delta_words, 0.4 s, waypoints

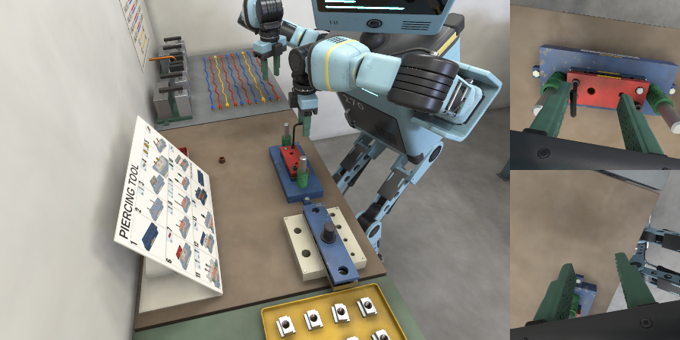R 25 464 1035, 0 100 -1, 75 1 66, 44. L 112 521 778, 1 100 1, 10 1 -100, 51. Camera 681, -5 66 75, 100 7 0

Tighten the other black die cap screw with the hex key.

R near 1 tipaway 0 L right 1 near 6 tipaway 0 close 1
